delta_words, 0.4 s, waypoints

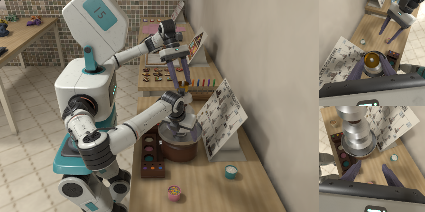R 107 659 868, 24 86 44, 87 0 -49, 80. L 106 517 1056, 27 87 -42, -85 1 -53, 57. Base. Camera 910, 0 51 86, 100 0 0

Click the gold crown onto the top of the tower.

R right 0 L down 6 close 10 B500500500
